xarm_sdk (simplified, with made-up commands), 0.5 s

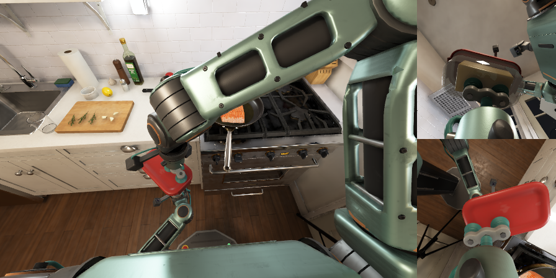R 321 75 1149, -3 12 -99, 72 69 6, 40. L 344 106 1065, 0 0 100, -71 -70 0, 0. Camera 126 -5 1552, 61 -5 -79, -7 -100 0
right.set_servo_cartesian([321.3, 75.1, 1149.0, 176.5, -6.4, 134.4])
right.set_gripper_position(850)
left.set_servo_cartesian([344.5, 106.3, 1064.8, 0.1, -0.2, 134.8])
left.set_gripper_position(0)

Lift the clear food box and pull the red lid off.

right.set_servo_cartesian([251.2, 13.2, 1143.4, 179.6, -0.9, 134.6])
left.set_servo_cartesian([343.5, 106.3, 1065.7, 0.1, -0.2, 134.8])
